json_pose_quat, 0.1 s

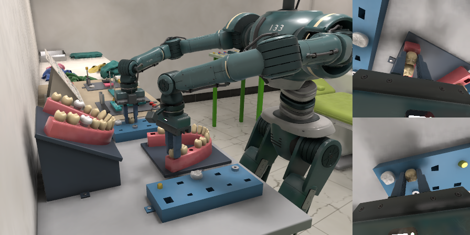R 525 -277 50, 1 0 -100, -100 -1 -1, 25. L 492 99 67, -1 0 -100, 24 -97 0, 25. Base. Camera 799 886 469, -35 -88 -33, -92 38 -2
{"right": {"position": [0.525, -0.277, 0.050], "rotation": [0.003, -0.710, 0.704, -0.003], "gripper": 0.025}, "left": {"position": [0.492, 0.099, 0.067], "rotation": [0.000, -0.993, -0.121, 0.003], "gripper": 0.025}, "base": [0.000, 0.000, 0.000]}

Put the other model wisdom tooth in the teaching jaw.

{"right": {"gripper": 0.020}, "left": {"position": [0.492, 0.100, 0.066], "gripper": 0.040}}
